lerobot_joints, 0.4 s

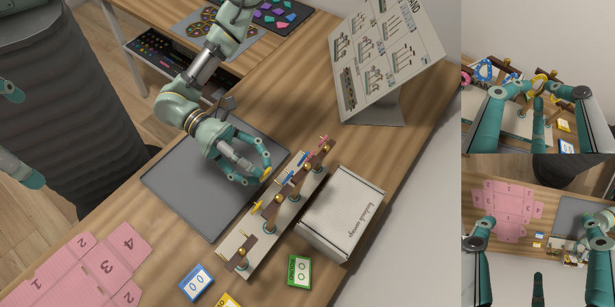R joints 106 10 -84 92 -116 122 132, 452 23 435, 0 0 -100, 0 100 0, 142, tips 0 -82 147, 71 41 147, -71 41 147. L joints 66 51 -121 115 11 -117 -45, 543 349 201, 93 33 -13, 27 -43 86, 26, tips 0 21 146, 18 -10 147, -18 -10 146. Torso joints 496. Base. Camera 742 191 690, -46 23 -86, 50 87 -3
{"right_j1.pos": 106.1, "right_j2.pos": 9.7, "right_j3.pos": -83.7, "right_j4.pos": 91.7, "right_j5.pos": -115.7, "right_j6.pos": 121.8, "right_j7.pos": 132.2, "right_grip.pos": 100, "right_thumb_x.pos": 0.0, "right_thumb_y.pos": -81.8, "right_thumb_z.pos": 146.7, "right_index_x.pos": 70.7, "right_index_y.pos": 40.8, "right_index_z.pos": 146.7, "right_middle_x.pos": -70.7, "right_middle_y.pos": 40.8, "right_middle_z.pos": 146.7, "left_j1.pos": 66.1, "left_j2.pos": 50.6, "left_j3.pos": -120.9, "left_j4.pos": 114.9, "left_j5.pos": 10.6, "left_j6.pos": -117.4, "left_j7.pos": -45.2, "left_grip.pos": 18, "left_thumb_x.pos": 0.0, "left_thumb_y.pos": 20.9, "left_thumb_z.pos": 146.3, "left_index_x.pos": 18.0, "left_index_y.pos": -10.2, "left_index_z.pos": 146.6, "left_middle_x.pos": -18.2, "left_middle_y.pos": -9.8, "left_middle_z.pos": 146.2, "t1.pos": 496.2, "forward.pos": 0.0, "left.pos": 0.0, "turn_left.pos": 0.0}

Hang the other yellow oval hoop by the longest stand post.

{"right_j1.pos": 106.1, "right_j2.pos": 9.6, "right_j3.pos": -83.7, "right_j4.pos": 91.7, "right_j5.pos": -115.7, "right_j6.pos": 121.8, "right_j7.pos": 132.2, "right_grip.pos": 100, "right_thumb_x.pos": 0.0, "right_thumb_y.pos": -81.8, "right_thumb_z.pos": 146.7, "right_index_x.pos": 70.7, "right_index_y.pos": 40.8, "right_index_z.pos": 146.8, "right_middle_x.pos": -70.7, "right_middle_y.pos": 40.8, "right_middle_z.pos": 146.8, "left_j1.pos": 65.9, "left_j2.pos": 50.1, "left_j3.pos": -120.9, "left_j4.pos": 112.9, "left_j5.pos": 9.4, "left_j6.pos": -117.0, "left_j7.pos": -44.2, "left_grip.pos": 8, "left_thumb_x.pos": 0.0, "left_thumb_y.pos": 17.6, "left_thumb_z.pos": 144.6, "left_index_x.pos": 12.0, "left_index_y.pos": -7.1, "left_index_z.pos": 144.2, "left_middle_x.pos": -12.8, "left_middle_y.pos": -7.9, "left_middle_z.pos": 144.2, "t1.pos": 496.2, "forward.pos": 0.1, "left.pos": -0.1, "turn_left.pos": 0.0}
